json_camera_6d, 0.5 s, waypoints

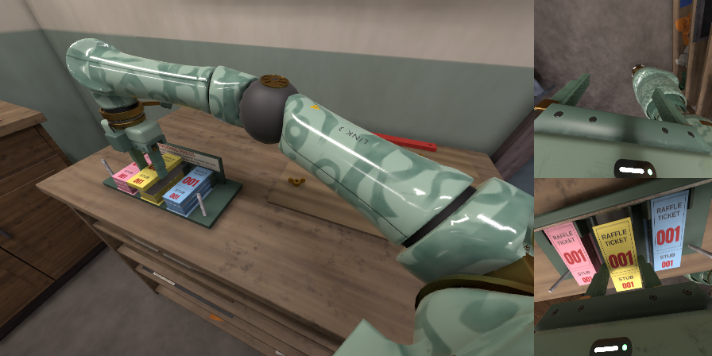R -268 -20 473, 1 75 66, 91 26 -31, 49. L -436 361 85, 0 75 66, 80 -40 45, 110. Base. Head -37 41. Camera 385, 0 -75 -66
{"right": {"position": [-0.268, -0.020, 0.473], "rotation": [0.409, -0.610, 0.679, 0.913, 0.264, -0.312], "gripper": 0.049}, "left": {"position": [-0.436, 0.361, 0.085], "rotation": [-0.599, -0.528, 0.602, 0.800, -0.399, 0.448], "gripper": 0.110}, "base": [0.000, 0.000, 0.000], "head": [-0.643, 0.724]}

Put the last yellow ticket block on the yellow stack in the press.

{"right": {"position": [-0.265, -0.021, 0.483], "rotation": [0.417, -0.610, 0.674, 0.909, 0.277, -0.311], "gripper": 0.043}, "left": {"position": [-0.435, 0.361, 0.085], "rotation": [-0.599, -0.528, 0.602, 0.800, -0.398, 0.448], "gripper": 0.110}, "base": [0.000, 0.000, 0.000], "head": [-0.643, 0.724]}
